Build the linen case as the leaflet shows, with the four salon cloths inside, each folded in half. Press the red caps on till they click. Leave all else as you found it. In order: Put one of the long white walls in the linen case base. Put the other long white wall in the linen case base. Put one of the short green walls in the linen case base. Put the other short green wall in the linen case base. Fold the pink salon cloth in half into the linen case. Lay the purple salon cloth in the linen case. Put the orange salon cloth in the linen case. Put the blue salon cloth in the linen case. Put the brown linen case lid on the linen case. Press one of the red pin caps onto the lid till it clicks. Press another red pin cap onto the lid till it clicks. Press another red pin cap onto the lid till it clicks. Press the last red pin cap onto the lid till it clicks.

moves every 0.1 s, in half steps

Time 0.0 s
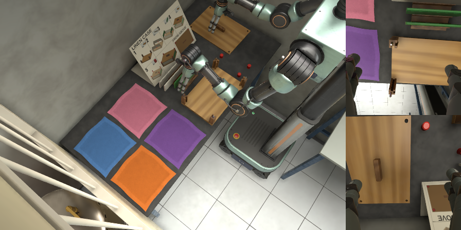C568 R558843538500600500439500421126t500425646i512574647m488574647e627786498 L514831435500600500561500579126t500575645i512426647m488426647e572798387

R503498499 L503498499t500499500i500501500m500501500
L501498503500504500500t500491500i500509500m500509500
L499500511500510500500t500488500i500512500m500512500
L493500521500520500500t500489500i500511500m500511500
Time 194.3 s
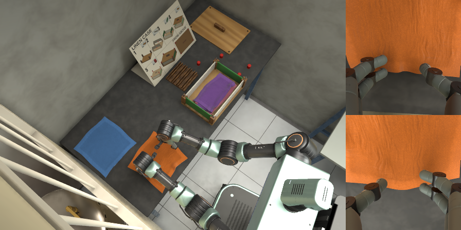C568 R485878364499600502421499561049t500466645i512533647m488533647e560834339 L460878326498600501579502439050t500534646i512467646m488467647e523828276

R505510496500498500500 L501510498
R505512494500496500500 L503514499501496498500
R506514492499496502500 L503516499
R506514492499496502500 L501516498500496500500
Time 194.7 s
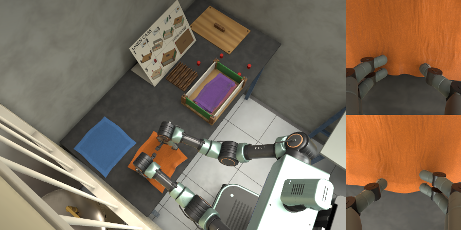C568 R485881364499600501420498560049t500466645i512533647m488533647e561835338 L460881326499600501581501441050t500534646i512467646m488467647e523828275

R505512494 L500514500
R504508497502498501500 L503510499
R503508499 L503506499
R501508498 L503506499
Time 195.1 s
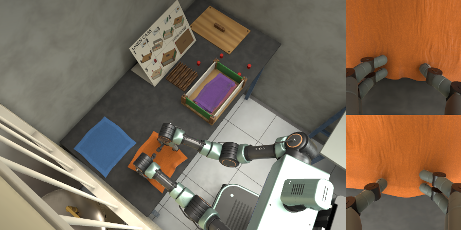C568 R486884363498600502419498558049t500466645i512533647m488533647e562836337 L460884326499600501581501442050t500534646i512467646m488467647e522828275

R503506499 L503506499
R503506499 L503506499
R503506499 L504506497
R503504499 L501504498
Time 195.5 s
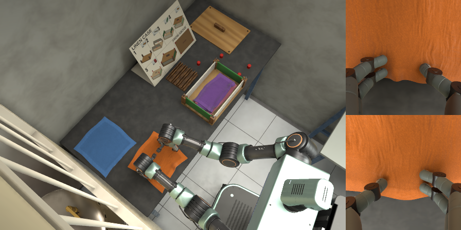C568 R486885363498600502419498558049t500466645i512533647m488533647e562837338 L460885326499600501581501442050t500534646i512467646m488467647e522828275

R503502499 L501502498
R503504499 L501502498
hold
hold
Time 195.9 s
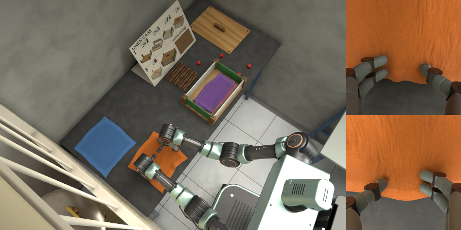C568 R486886363498600502419498558049t500466645i512533647m488534647e562837338 L460886326499600501581502442050t500534646i512468646m488467647e522828275

Rt500503501i500496500m500495500 Lt500496500i500504500m500504500
Rt500504500i500495500 Lt500494499m500504499
Rm500495500 Lt500483496i500512498m500512497
Rt500511498i500493499m500492499 Lt500474491i500519495m500520494
Rt500521494i500486496m500485496 Lt500476492i500519495m500520495
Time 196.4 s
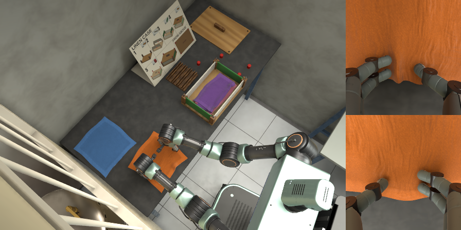C568 R486886363499600502419498558043t500469645i512529647m488530647e562836338 L459886326499600501581502442025t500520642i512478645m488477644e522828275

Rt500525492i500481495m500481495 Lt500487497i500512498m500512498
Rt500517495i500486497m500486497 Lt500499502i500503500m500504501
R503498499t500504500i500494500m500494500 Lt500504504i500500502m500500502
Rt500497503 Lt500505504i500499502m500499502
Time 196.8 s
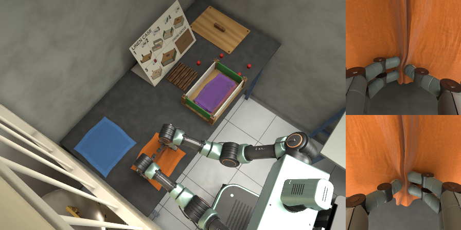C568 R486886363498600502419498559007t500490640i512514643m488515644e563837338 L459886326499600501581502442006t500510641i512487643m488487643e522828275

Rt500496504i500501502m500500502 Lt500505503i500498502m500498502
Rt500496503m500501501
Rt500497502i500502502m500502501 L503498499t500503501
Rt500496501i500503501m500504501 Lt500504501i500497501m500497501
Rt500493502i500506502m500506502 Lt500507502i500494502m500493502
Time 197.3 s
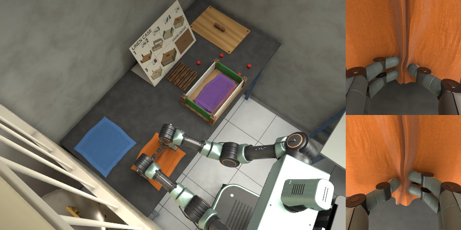C568 R486886363498600502419498559013t500485643i512515645m488515645e563837338 L460886326499600501581502442013t500516644i512485645m488486645e522828275

Rt500491502i500508501m500508501 Lt500509502i500492502m500491502
Rt500491502m500508501 Li500492501m500491501
Rt500491502i500507501m500507501 Lt500507501i500493501m500492501
Ri500506501m500506501 Lt500506501i500494501
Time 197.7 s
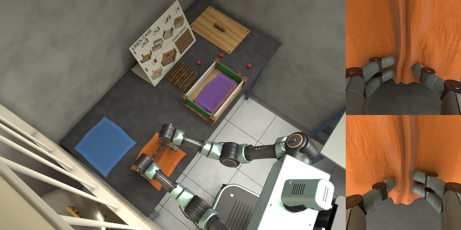C568 R486886363498600502419498559026t500479645i512522646m488522646e562837338 L460886326499600501581502442027t500523645i512478646m488478646e522828275

Rt500493501 Li500495501m500495501
Rt500493501i500504501m500504501 Lt500504501
Lt500504501
Rt500497501i500502501
Rt500504500i500497500m500498500 Lt500503501i500497500
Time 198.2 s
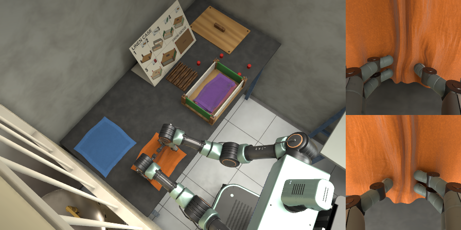C568 R486886363498600502419498559031t500475645i512524647m488524646e562837338 L460886326499600501581502442032t500525645i512476647m488476646e522828275

Rt500509498i500494499m500494499 Lt500501500i500499500m500498500
Rt500512497i500491498m500491498 Lt500496499i500503499m500502499
Rt500510497 Lt500492498i500506499m500505499
Rt500504499i500495499m500496499 Lt500490497i500509498m500508498
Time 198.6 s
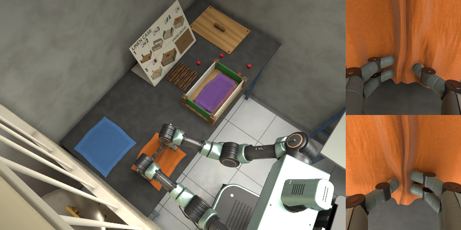C568 R486886363498600502419498559014t500486643i512517645m488517645e562837338 L459886326499600501581502442026t500521644i512478646m488478646e522828275

Rt500500501i500498500 Lm500507499
Rt500498502i500500501m500500501 Lt500496499i500504499
Rt500497502m500501501 Lt500500501i500501500m500501500
Lt500502502i500499501m500500501
Rm500500501 Lt500503502m500499501
hold
Rt500501500i500497500m500498500 Lt500498500i500503500m500503500
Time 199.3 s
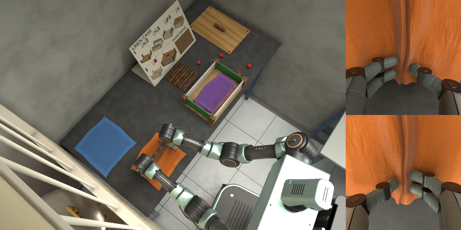C568 R486886363498600502419498559015t500485644i512517646m488517646e563837338 L460886326499600501581502442017t500517644i512483645m488482646e522828275

Rt500510496i500490497m500491497 Lt500489496i500509497m500509497
Rt500519492i500483494m500484494 Lt500480491i500516494m500516494
Rt500522489i500481492m500481492 Lt500478489i500518493m500518493
Lm500515494
Rt500518491i500483493m500484494 Lm500514495
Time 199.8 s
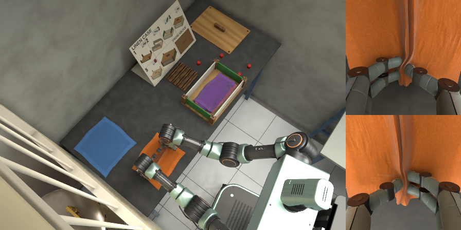C568 R486886363498600502419498559004t500491642i512512645m488512644e563837338 L459886326499600501581502442002t500509642i512490644m488490644e522828275

Lt500483491i500515494
hold
Rt500518490m500484493 Lm500514494
Rt500519490i500482493m500483493 Lt500482491
hold
Ri500482492 Li500515494
R503494499 L504492497i500516493m500515493
R503484499e497482505 L503484499t500482490m500515494e496480500
R503472499i500482492e497468505 L503472499e496466500
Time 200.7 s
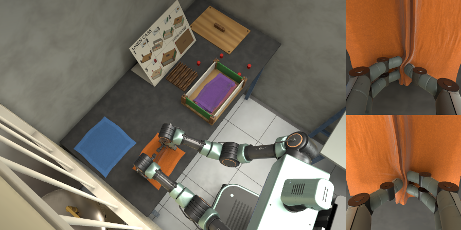C568 R486885363499600502419498559003t500491643i512512646m488511645e563836338 L460885326499600501581501442002t500509643i512490645m488490644e522827275

R501462498e497458505 L501462498e494456499
R503456499e497456505 L502456496t500481490m500515493e496454500
R503448499e495452504 L502448496e496452500
R503442499e495450504 L503442499i500516493e495448502
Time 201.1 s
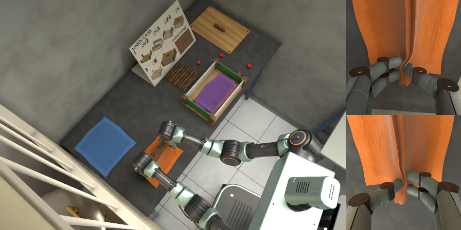C568 R486875363498600502419498559003t500491643i512512646m488511645e562828338 L459875326499600501581502442001t500509643i512490645m488490645e522819275

R503446499e495450504 L503446499e495450502
R503450499e495450504 L503450499m500516493e496450500
R503456499e497452505 L504456497e496452500
R503454499e497452505 L504454497e496450500
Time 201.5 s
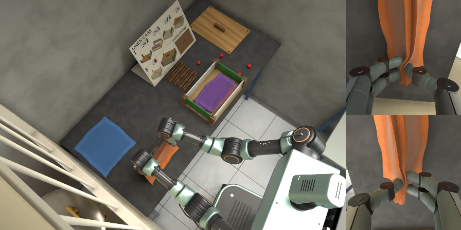C568 R486865363498600502419498559003t500491643i512512646m488511645e562818338 L460865326499600501581502442001t500509643i512490645m488490645e522810275

R503452499e497450505 L504452497e496448500
R503452499e497450505 L504450497e496448500
R503456499e497452505 L504456497i500517493e494450499
R503456499e497452505 L501454498e493450501
